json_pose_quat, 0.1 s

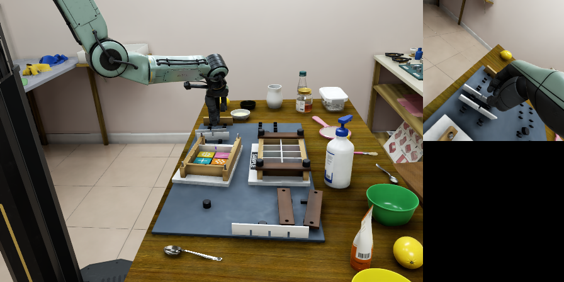R 517 255 79, 0 -1 -100, 22 97 -1, 8, tips 19 43 148, 31 70 150, 8 70 150, -13 49 80. Base. Camera 306 -961 577, 14 89 -43, 98 -19 -7
{"arm": {"position": [0.517, 0.255, 0.079], "rotation": [0.001, -0.112, -0.994, 0.003], "gripper": 0.008, "thumb": [0.019, 0.043, 0.148], "index": [0.031, 0.070, 0.150], "middle": [0.008, 0.070, 0.150], "ring": [-0.013, 0.049, 0.080]}, "base": [0.000, 0.000, 0.000]}

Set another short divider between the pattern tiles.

{"arm": {"position": [0.517, 0.255, 0.074], "rotation": [0.000, -0.113, -0.994, -0.002], "middle": [0.009, 0.071, 0.150]}}
